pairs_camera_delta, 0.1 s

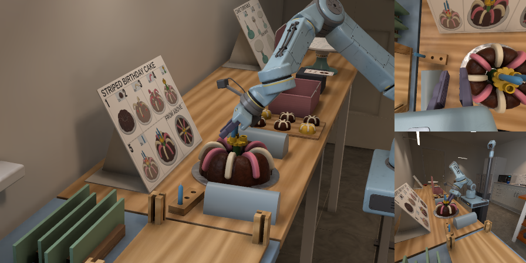R 73 -2 1719, -67 67 32, 12 -33 93, 21. Base. Camera 753, 4 -94 -35

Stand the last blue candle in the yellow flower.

position x=-31 y=+30 z=-35 rotation rx=+0.2 ry=-6.2 rz=-0.4 | base forward=+0 left=+0 turn_left=+0.0
